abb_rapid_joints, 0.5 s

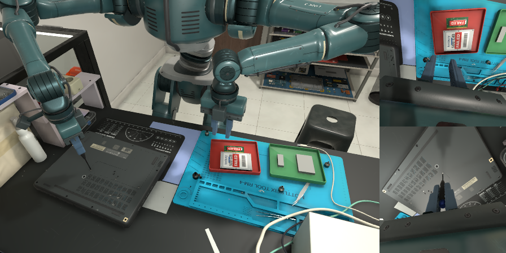R joints 98 30 -114 88 -81 71 87, 501 -147 130, -2 0 -100, -54 -84 1, 10. L joints 99 61 -112 132 -95 78 -112, 329 224 150, -1 0 -100, 4 100 0, 28. Torso joints 412. Base. Camera 824 327 625, -69 -28 -67, -35 94 -3
T_ROB_R: MoveAbsJ [97.8,30.0,-114.2,87.7,-80.9,70.8,87.4], vmax, fine, tool0;
T_ROB_R: g_MoveTo 9.9;
T_ROB_L: MoveAbsJ [99.4,61.2,-111.5,131.7,-94.8,77.6,-112.2], vmax, fine, tool0;
T_ROB_L: g_MoveTo 28.0;
Set_torso [412.4];
Set_base [0.0,0.0,0.0];

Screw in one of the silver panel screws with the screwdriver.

T_ROB_R: MoveAbsJ [96.0,30.6,-111.5,88.0,-83.2,72.4,19.8], vmax, fine, tool0;
T_ROB_R: g_MoveTo 0.0;
T_ROB_L: MoveAbsJ [99.3,61.2,-111.6,131.7,-94.9,77.5,-112.2], vmax, fine, tool0;
Set_base [0.0,-0.1,0.0];
